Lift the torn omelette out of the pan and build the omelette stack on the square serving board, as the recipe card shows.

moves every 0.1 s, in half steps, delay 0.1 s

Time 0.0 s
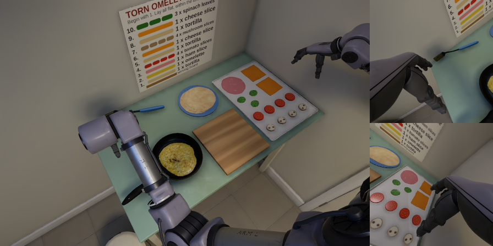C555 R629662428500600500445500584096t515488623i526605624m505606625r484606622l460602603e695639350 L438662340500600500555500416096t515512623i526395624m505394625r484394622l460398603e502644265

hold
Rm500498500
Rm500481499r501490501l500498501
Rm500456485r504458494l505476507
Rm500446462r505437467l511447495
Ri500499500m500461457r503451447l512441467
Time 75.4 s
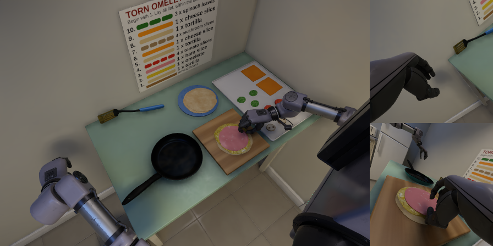C555 R566712379453586482412452499010t515529609i522564609m505544574r489540566l473538560e661647340 L400682320481595526545532416032t515477625i523430625m505430626r487430622l467429609e486652245

R544476516504500490500t500495500i500505500
R539460516508500477500t500491501i501508500
R522448510511500469500t500490501i501510500
R524446520511504465500t500490501i501510502
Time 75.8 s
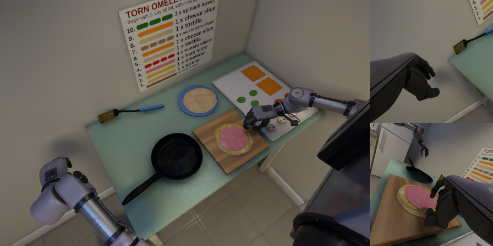C555 R573708382460590484409460498018t515524609i523569609m505544574r489540566l473538560e669639345 L400682321482595526545532416032t515477625i523430625m505430626r487430622l467429609e486652245

R542456537511508465500t500494501
R560476555508512468500
R569500566503514472500
R569530566502516475500t500499500
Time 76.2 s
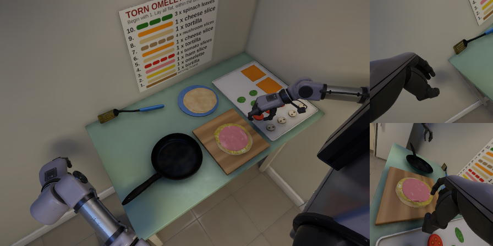C555 R582699389484598493401484500032t515515610i524579611m505544574r489540566l473538560e676625354 L400682320482595526545532416032t515477625i523430625m505430626r487430622l467429609e486652245

R564550558502514480500
R548552541502510484500
R532538530502506488500
R518524516501504493500
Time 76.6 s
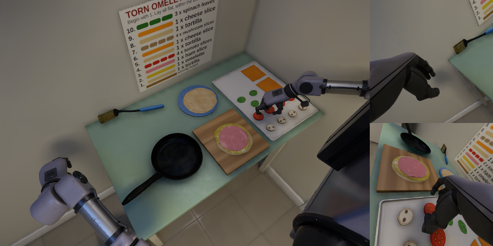C555 R596707401498600494400499510033t515514610i524579611m505544574r489540566l473538560e676623356 L400682320481595526545532416032t515477625i523430625m505430626r487430622l467429609e486652245

R508510508
hold
R501500502
hold
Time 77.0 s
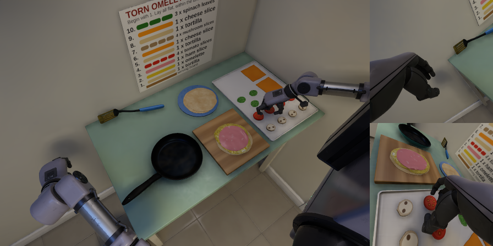C555 R598710404501600495401502512033t515514610i524579611m505544574r489540566l473538560e675626355 L400682320481595526545532416032t515477625i523430625m505430626r487430622l467429609e486652245

hold
R488514512
R474530522499500498500
R466540523
R468542522
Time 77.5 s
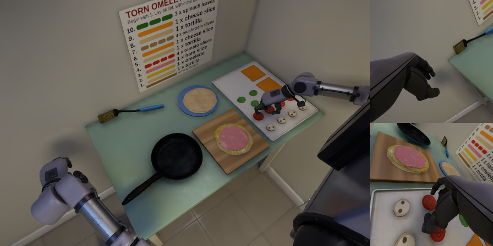C555 R595715407502600494401503512033t515514610i524579611m505544574r489540566l473538560e666638352 L400682320481595526545532416032t515477625i523430625m505430626r487430622l467429609e486652245

R478536516
R489526505
R498520501
R499514498
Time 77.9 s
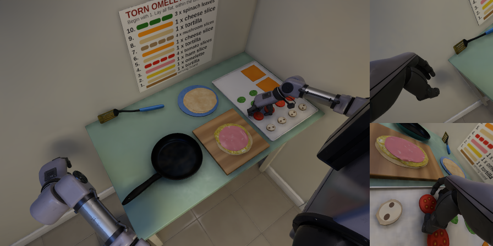C555 R591722409502600494401503512032t515514610i524579611m505544574r489540566l473538560e659645350 L400682320481595526545532416032t515477625i523430625m505430626r487430622l467429609e486652245

R502510499
Ri500501502
Rt500500501
Ri500502503
R504510498t500503499i500499500
R504514498t500502500
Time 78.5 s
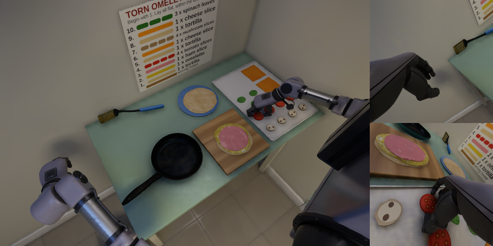C555 R591722409502600495401502511032t515513610i524577610m505544574r489540566l473538560e658645350 L400682320481595526545532416032t515477625i523430625m505430626r487430622l467429609e486652245

R504516498t500510499i499492498m500500499r500500498l500500498
R504514498t501517497i499485496m500500497r500500497
Rt501521495i498481494r500500497l500500497
Rt501517496i499485495m500500497r500500497
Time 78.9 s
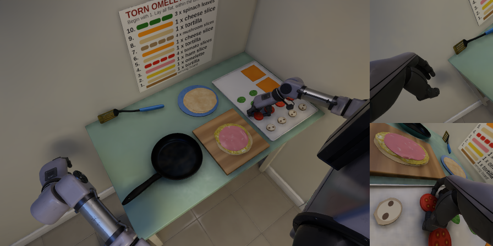C555 R591723410502600495401503511023t516519608i523572608m505544572r489540564l473538558e658646350 L400682321481595526545532416032t515477625i523430625m505430626r487430622l467429609e486652245

Rt501512498i499491498m500500497r500500497l500500498
Rt501508500i500495500m500500497r500500497l500500498
Rt501505500i500497501m500500497r500500497l500500498
Rt501504500i500497501m500500497r500501497l500500498
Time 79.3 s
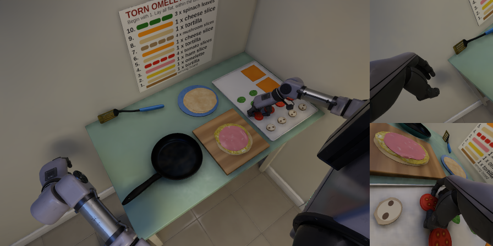C555 R591723410502600495401503512020t515522607i523569607m505544568r489540560l473538555e658646350 L400682321481595526545532416032t515477625i523430625m505430626r487430622l467429609e486652245

Rt501503500i500498501m500500497l500501498
Rt501501500i500499501r500501499
R502508495t500501501m500500501r500500502l500501500
R502504495i500499502m500500503r500500503l500500502
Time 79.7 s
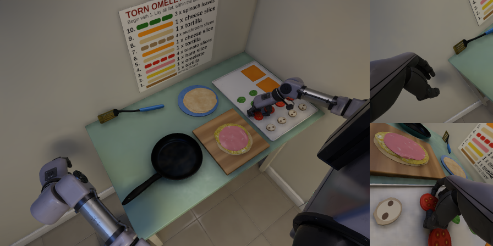C555 R591723410502600495401503512021t515522608i523571608m505544565r488541558l473539553e658646350 L400682321481595526545532416032t515477625i523430625m505430626r487430622l467429609e486652245

R502500495t500501500m500500504r500500504l500500503
R501496497t501501500m500500504r500499503
R501490497t501501500i500498500r500499503l500499502
R501482497m500500503l500499502
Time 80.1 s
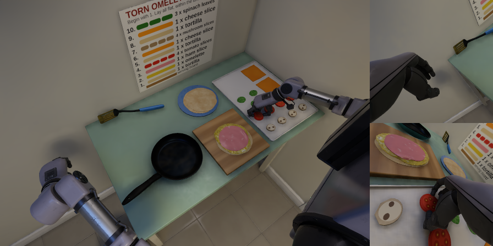C555 R591722409502600495401503512024t515520609i523573610m505544570r489541562l473538556e658645350 L400682320481595526545532416032t515477625i523430625m505430626r487430622l467429609e486652245

R500474500r500500502
R500470500l500500501
R501468502t500497500i500504500m500500502r500500502l500500502
R501472502r500500502
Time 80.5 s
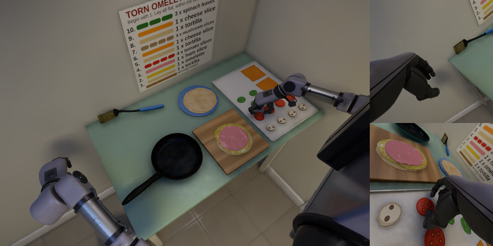C555 R591716409502600495401503512021t516521609i523571609m505544572r489540564l473538558e662642351 L400682320481595526545532416032t515477625i523430625m505430626r487430622l467429609e486652245

R500486500
R499496498
hold
hold
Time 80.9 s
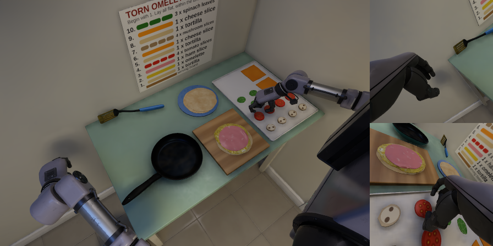C555 R591713409502600495401503512026t516518609i523575609m505544574r489540566l473538559e664639353 L400682320481595526545532416032t515477625i523430625m505430626r487430622l467429609e486652245

R516494491t500498500i500502500
R531488480t500496502i500504502
R536486476
R526488480
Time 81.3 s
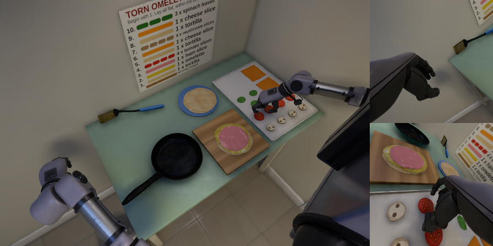C555 R595712407503600495401503512030t515516610i524578611m505544574r489540566l473538559e669634354 L400682320482595526545532416032t515477625i523430625m505430626r487430622l467429609e486652245

R514494487
R508498494
hold
hold
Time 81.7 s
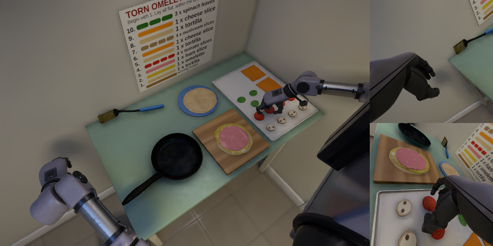C555 R598710404502600495401503512032t515514611i524579611m505544574r489540566l473538559e674627355 L400682320481595526545532416032t515477625i523430625m505430626r487430622l467429609e486652245

hold
R489516511
R480532519499500503500
R471542519
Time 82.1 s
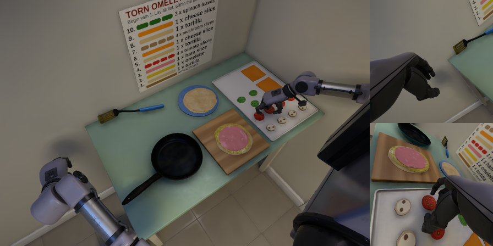C555 R596714406501600494401502512032t515514611i524579611m505544574r489540566l473538559e670633353 L400682320481595526545532416032t515477625i523430625m505430626r487430622l467429609e486652245

R475542517
R482534510
R491526504
R496520502
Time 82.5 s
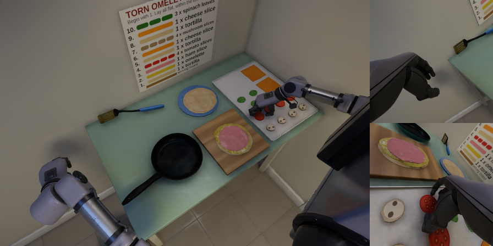C555 R592720409501600494401502512032t515514611i524579611m505544574r489540566l473538559e662642351 L400682320481595526545532416032t515477625i523430625m505430626r487430622l467429609e486652245

R498514501
Ri500501501
hold
Ri500502502
hold
Rt499502499i500499500
R504514498
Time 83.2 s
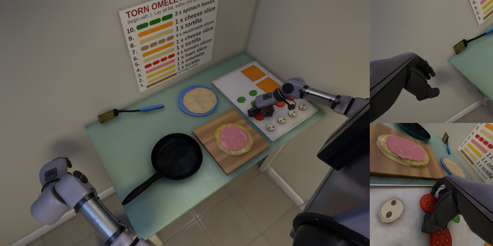C555 R592722409501600494401501511032t516514610i524578610m505544574r489540566l473538559e660644350 L400682320481595526545532416032t515477625i523430625m505430626r487430622l467429609e486652245

R504516498t500509499i499492498m500500499r500500499l500500499
R504514498t501516496i499485495m500500497r500500497l500500497
Rt501521495i498481493
Ri499485495m500500497r500500497l500500498
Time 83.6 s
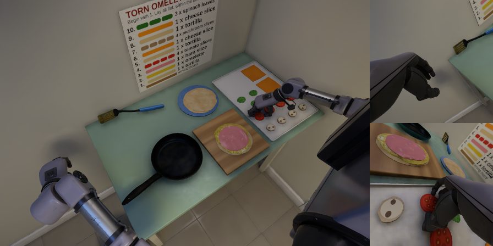C555 R592723409501600494401502511025t516518608i523572608m505544573r489540565l473538558e659645350 L400682321481595526545532416032t515477625i523430625m505430626r487430622l467429609e486652245

Rt501512499i499491499m500500497r500500497l500500498
Rt501508500i500495500m500500497r500500497l500500498
Rt501505501i500497501m500500497r500500497l500500498
R500510496t501504501i500498501m500500497r500501497l500501498
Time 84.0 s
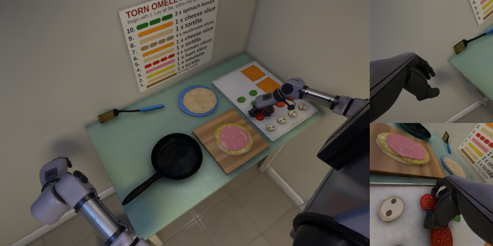C555 R592723409501600494401502512019t515522607i523568607m505544569r489540561l473538555e659645350 L400682321481595526545532416032t515477625i523430625m505430626r487430622l467429609e486652245

Rt501503501i500498501m500500497l500501498
Rt500502501i500499501r500501499
R500508496t500501500m500500501r500500501l500501501
R500506496i500499501m500500503r500500503l500500502
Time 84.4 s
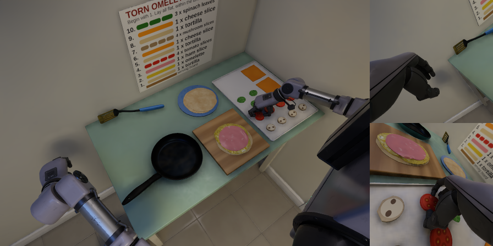C555 R592723409501600494401502512020t515522608i523570608m505544565r488541558l473539553e659645350 L400682321481595526545532416032t515477625i523430625m505430626r487430622l467429609e486652245

R502502495t500501500m500500504r500499503l500500503
R502496495m500500504r500499503l500499502
R501490497m500500503r500499503l500499502
R500482500t501501500i500498500m500500503l500499502
